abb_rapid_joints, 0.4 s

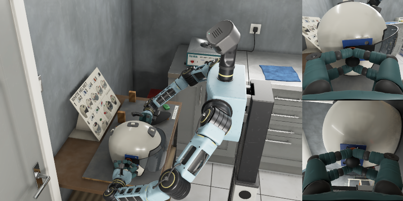R joints 46 47 -86 67 -2 70 -136, 447 -119 140, 0 100 0, 8 0 -100, 0, tips 19 -6 108, 19 6 108, -19 7 108, -19 -7 108. L joints 32 46 -60 62 -21 79 144, 446 161 139, -1 -100 0, -100 1 -9, 0, tips 19 6 108, 19 -7 108, -19 -7 108, -19 6 108. Torso joints 828. Base. Camera 99 1280 1189, 18 -84 -52, -98 -21 1
T_ROB_R: MoveAbsJ [46.0,46.8,-86.5,66.7,-2.3,70.2,-135.6], vmax, fine, tool0;
T_ROB_R: g_MoveTo 0.0;
T_ROB_R: Set_thumb [18.6,-6.5,108.0];
T_ROB_R: Set_index [18.6,6.5,108.2];
T_ROB_R: Set_middle [-18.6,6.7,107.9];
T_ROB_R: Set_ring [-18.6,-6.6,107.8];
T_ROB_L: MoveAbsJ [31.6,45.9,-59.6,62.3,-21.5,78.7,143.6], vmax, fine, tool0;
T_ROB_L: g_MoveTo 0.0;
T_ROB_L: Set_thumb [18.6,6.3,107.6];
T_ROB_L: Set_index [18.6,-6.6,107.8];
T_ROB_L: Set_middle [-18.6,-6.7,108.1];
T_ROB_L: Set_ring [-18.6,6.5,107.9];
Set_torso [828.4];
Set_base [0.0,0.0,0.0];

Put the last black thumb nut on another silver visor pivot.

T_ROB_R: MoveAbsJ [46.3,45.9,-86.6,65.7,-2.6,70.8,-135.2], vmax, fine, tool0;
T_ROB_R: Set_thumb [18.5,-2.9,105.5];
T_ROB_R: Set_index [18.6,1.4,104.5];
T_ROB_R: Set_middle [-18.6,0.9,103.7];
T_ROB_R: Set_ring [-18.6,-2.1,104.5];
T_ROB_L: MoveAbsJ [31.6,45.8,-59.7,62.5,-21.5,78.3,143.7], vmax, fine, tool0;
T_ROB_L: Set_thumb [18.5,3.5,105.8];
T_ROB_L: Set_index [18.6,-1.5,104.0];
T_ROB_L: Set_middle [-18.6,-1.8,104.5];
T_ROB_L: Set_ring [-18.6,1.3,104.1];
